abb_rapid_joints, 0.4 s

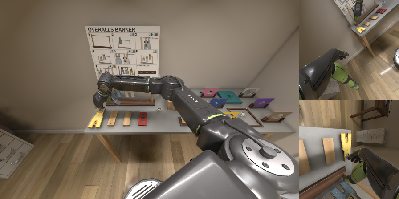R joints 80 17 -82 76 68 -64 -46, 607 -23 103, 51 -31 -80, -1 93 -37, 59, tips 15 11 125, 21 84 125, 4 86 126, -12 87 122, -28 89 109. L joints 137 107 -108 104 106 -89 -32, 328 483 239, 0 -1 -100, -81 58 -1, 96, tips 15 12 123, 21 -106 124, 4 -106 125, -13 -107 122, -28 -104 102. Torso joints 439. Base. Head -30 44. Camera 94 -38 562, 62 -36 -69, -49 -87 0
T_ROB_R: MoveAbsJ [79.9,17.4,-81.8,75.6,68.5,-63.6,-46.4], vmax, fine, tool0;
T_ROB_R: g_MoveTo 58.6;
T_ROB_R: Set_thumb [15.3,11.0,124.6];
T_ROB_R: Set_index [20.8,83.8,125.4];
T_ROB_R: Set_middle [3.9,85.6,125.6];
T_ROB_R: Set_ring [-12.2,86.7,121.9];
T_ROB_R: Set_little [-27.7,89.2,109.2];
T_ROB_L: MoveAbsJ [136.9,106.6,-107.5,104.4,106.0,-88.7,-31.7], vmax, fine, tool0;
T_ROB_L: g_MoveTo 96.0;
T_ROB_L: Set_thumb [15.0,12.0,123.1];
T_ROB_L: Set_index [21.1,-105.6,124.2];
T_ROB_L: Set_middle [4.0,-106.2,125.3];
T_ROB_L: Set_ring [-12.5,-106.9,121.5];
T_ROB_L: Set_little [-28.1,-104.4,102.2];
Set_torso [439.3];
Set_base [0.0,0.0,0.0];
Set_head [-29.6,44.0];

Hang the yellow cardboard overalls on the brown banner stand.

T_ROB_R: MoveAbsJ [74.2,6.0,-71.4,50.7,79.3,-58.6,-34.7], vmax, fine, tool0;
T_ROB_R: g_MoveTo 64.5;
T_ROB_R: Set_thumb [15.4,6.9,124.7];
T_ROB_R: Set_index [20.8,86.4,125.4];
T_ROB_R: Set_middle [3.9,85.8,124.9];
T_ROB_R: Set_ring [-12.3,86.9,121.9];
T_ROB_R: Set_little [-27.6,89.2,109.4];
Set_base [0.2,-0.1,0.0];
